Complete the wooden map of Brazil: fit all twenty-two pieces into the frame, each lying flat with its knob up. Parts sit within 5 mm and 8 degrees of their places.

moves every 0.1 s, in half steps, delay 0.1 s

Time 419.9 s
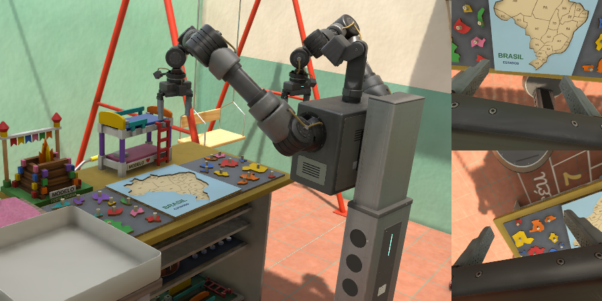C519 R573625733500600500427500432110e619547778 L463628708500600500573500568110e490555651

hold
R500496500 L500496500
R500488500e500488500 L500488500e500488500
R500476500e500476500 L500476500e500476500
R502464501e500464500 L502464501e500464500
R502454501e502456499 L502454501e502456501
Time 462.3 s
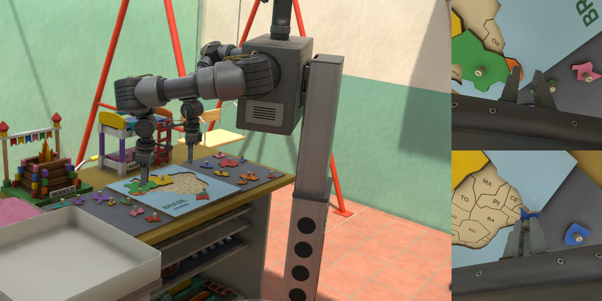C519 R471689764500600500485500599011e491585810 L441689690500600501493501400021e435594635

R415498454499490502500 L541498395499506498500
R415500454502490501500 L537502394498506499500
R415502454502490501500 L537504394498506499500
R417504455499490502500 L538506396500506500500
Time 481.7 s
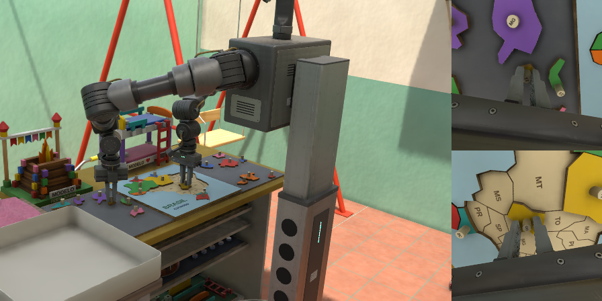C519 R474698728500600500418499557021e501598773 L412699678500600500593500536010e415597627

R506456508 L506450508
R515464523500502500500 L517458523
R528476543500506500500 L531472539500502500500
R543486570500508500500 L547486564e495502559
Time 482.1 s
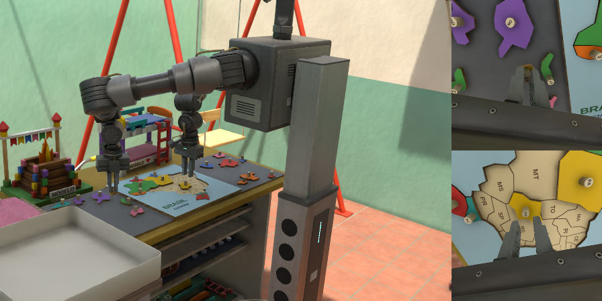C519 R477691732499600500419499558021e502593779 L415691682500600501593500536010e414594628

R556492592500506500500 L560492584500502500500e497508582
R562494600500506500500 L568494593500502500500e501510596
R564496602500506500500 L570494593500504500500e507512599
R564496600500508500500 L570494593e510500608
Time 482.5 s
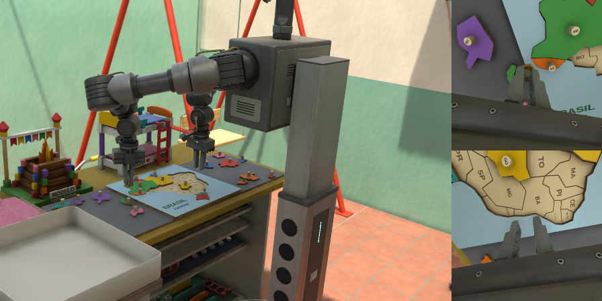C519 R489689751499600500421499562021e513590798 L428689700500600500594500534010e414596646

R564496600501508498500 L569496591500502500500e515492614
R565496598499506498500 L568496593500502500500e522496610
R564498600500506500500 L568496593500504500500e531496610
R562498600500508500500 L570498593e538492612
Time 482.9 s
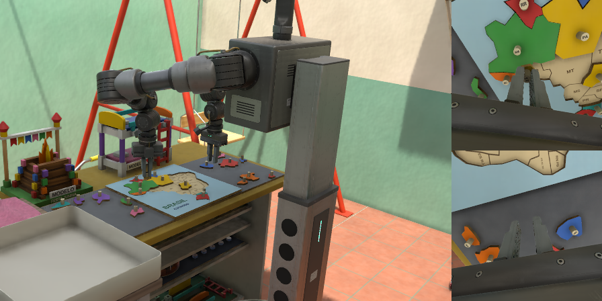C519 R502689771499600500424499565021e529587816 L442689719500600500595500532010e419595669

R562500600500508500500 L569498591500502500500e544492607
R564502600501506498500 L569500591500502500500e550502598
R563502598500506500500 L568502593e558508594
R562502600500508500500 L568502593500504500500e564508592
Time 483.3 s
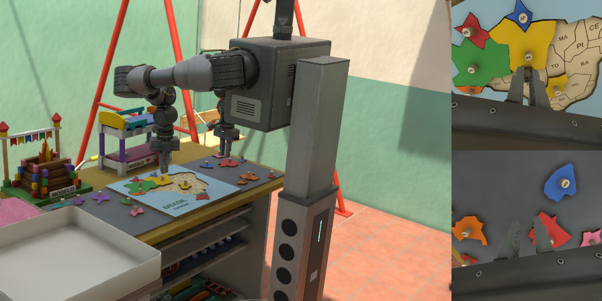C519 R514689792500600500428499569021e549584828 L455689738500600500595500531010e429595690

R562502600500508500500 L569502591e568506585
R564504600500506500500 L569504591502504501500e575506582
R562504593500506500500 L566504588
R550506577500506500500 L553504572502502501500
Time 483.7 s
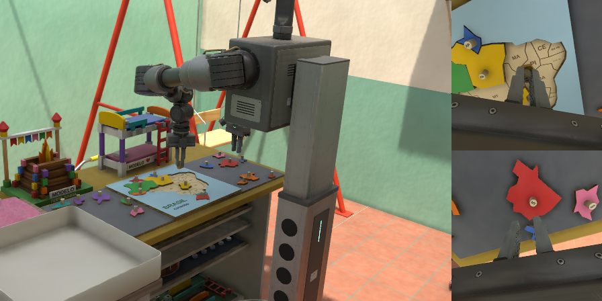C519 R527690812499600500431500573021e570582834 L469690756500600500596500529010e444596707

R535506555501506498500 L538506552
R517512529 L519514528
R505518512 L507522512
R501522502 L499528502
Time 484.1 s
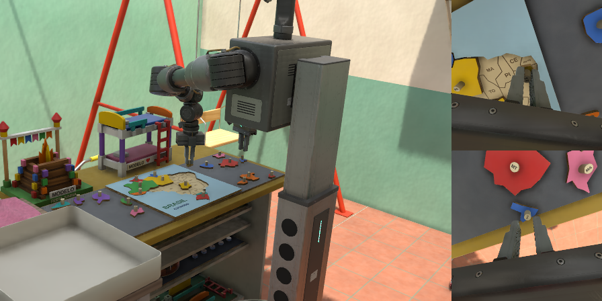C519 R532692820500600500433500574021e576582835 L475692764500600500596500528010e452598713

R500522500 L500530500500502500500
R500516500 L501524498
R500510500 L500514500
R501504498
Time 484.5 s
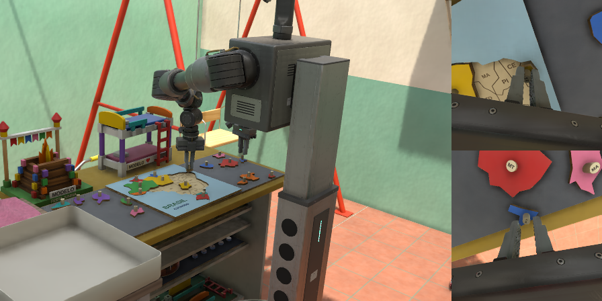C519 R532696820500600500433500574021e575585835 L475697764500600500596500528010e454601713

L501502498
hold
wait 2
R500502500 L500502500
R500508500 L500504500
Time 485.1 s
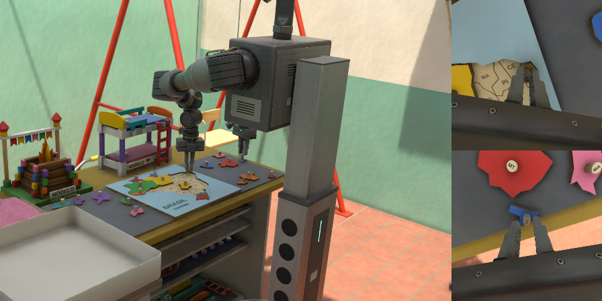C519 R532696820500600500433500574021e575585835 L475697764500600500596500528010e454601713

R500518500 L501510498
R500526500 L500514500
R500524500 L500514500
R500518500 L500510500
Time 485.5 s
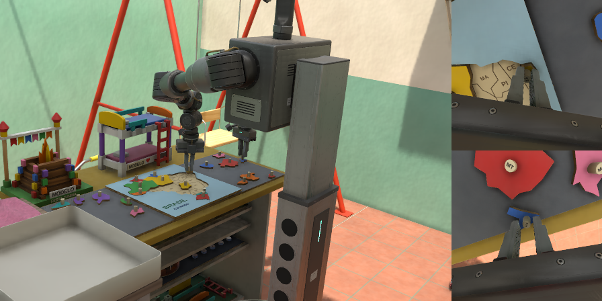C519 R532700820500600500433500574021e574588834 L475700764500600500596500528010e455603713

R500510500
hold
hold
hold
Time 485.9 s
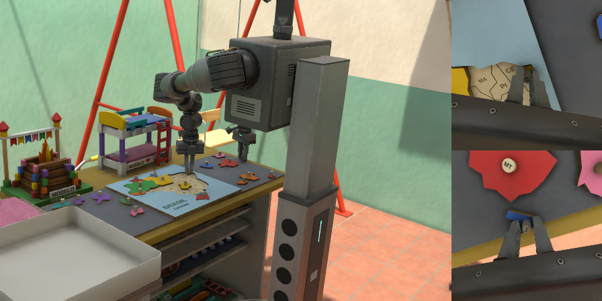C519 R532702820500600500433500574021e574589834 L475700764500600500596500528010e455603713

R500500500500500500479 L500500500500500500511
hold
hold
hold
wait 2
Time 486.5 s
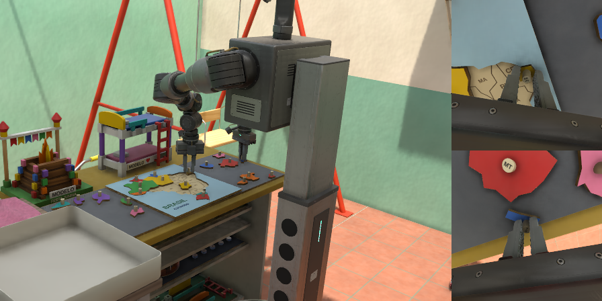C519 R532702820500600500433500574011e574589834 L475700764500600500596500528021e455603713

R500492500 L500492500
R500478500 L500482500
R499462498500502500500 L499468498
R499450498 L497458495
R492452490500508500500 L489458487e473470493
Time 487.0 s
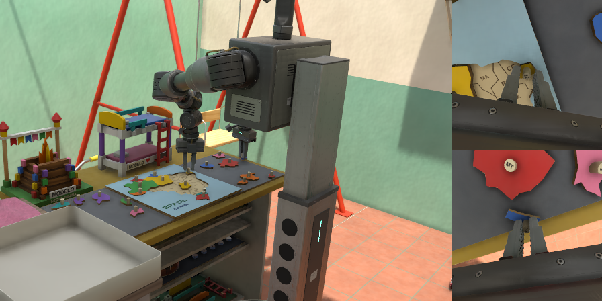C519 R532696819500600500434500575011e575585835 L475696763500600500596500528021e453600713

R481466478500516500500 L474468474e461472481
R467480462500522500500 L454480457500502500500
R452488448500524500500 L432490438
R442492437500526500500 L421494425
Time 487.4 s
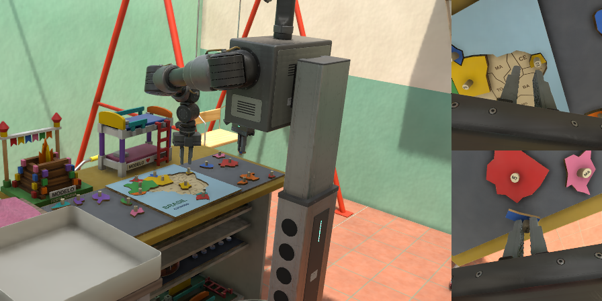C519 R528690814500600500443500582011e570583834 L468690757500600501596500527021e442596705

R441494435500526500500 L416496420498502499500
R441496433500526500500 L416494420e430482419
R443496433500526500500 L418496420500504500500
R441496435500526500500 L420496421
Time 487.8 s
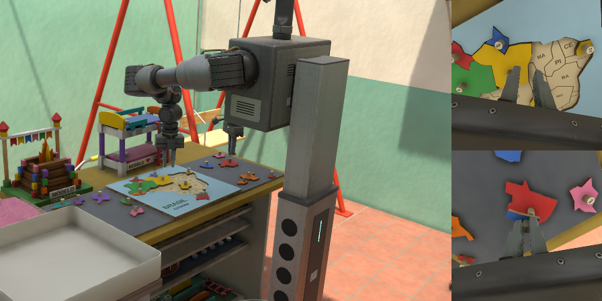C519 R516689801500600500459500591011e555586830 L451689741500600500597500526021e428593689

R441496435500526500500 L418498420
R441498435500526500500 L416498420500502500500
R443500435500526500500 L416500420e462480419
R443500433500526500500 L418500420498502499500e467478421
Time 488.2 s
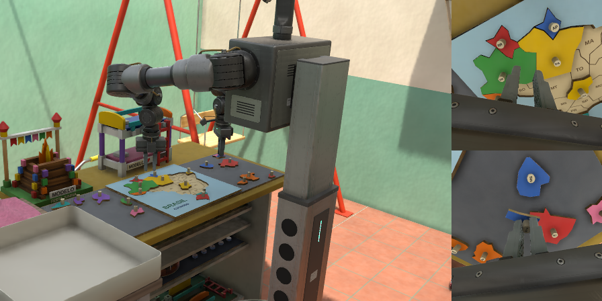C519 R504688788500600500476500597011e540589823 L435689725500600501597500524021e418590671

R443500435500526500500 L419500423
R441502435500526500500 L417502422500502500500
R441502435500526500500e434512445 L417502422500502500500
R443504433502526501500e435510441 L417504422500502500500
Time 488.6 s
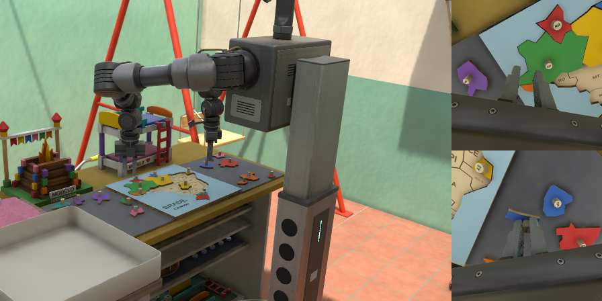C519 R492689774500600500494500600011e527592812 L418689709500600500597500523021e414588655

R443504435501526502500 L417504422500502500500
R449506443499524502500 L428504429
R462504457500522500500 L446504446500502500500
R476510473500518500500 L465510468
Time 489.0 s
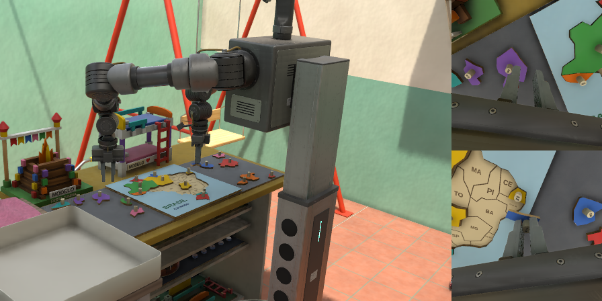C519 R481690762500600501512499599011e517595801 L402690694500600500598499521021e412587643

R489516487500510500500 L483516485499502502500
R497526497499504502500 L493522494
R498532499 L498522499
R500530500 L500518500
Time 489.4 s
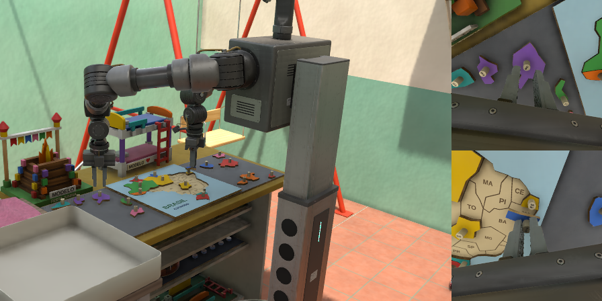C519 R479694759500600501519499598011e516598798 L399693691500600500598500520021e413589643

R501518498500500500500 L502512501
R500508500 L502508501
R502502501
hold
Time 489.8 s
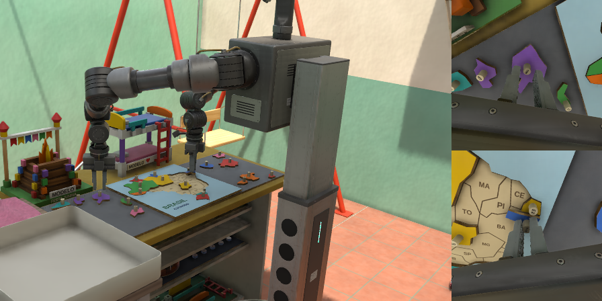C519 R479697759500600501519499598011e516600798 L399696691500600500598500520021e413590643

hold
hold
R501500498 L500502500
L500508500
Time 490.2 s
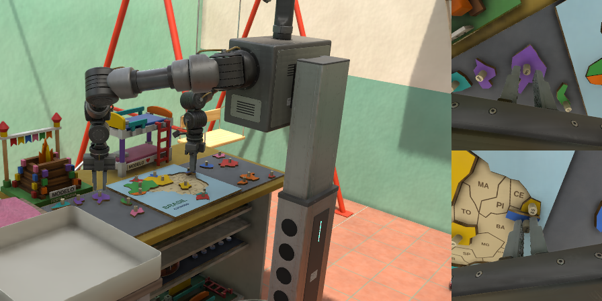C519 R479697759500600501519499598011e516600798 L399696691500600500598500520021e413590643

R501504498 L501518498
R501506498 L501526498e503510511
R500510500 L500524500
R500512500 L499518502
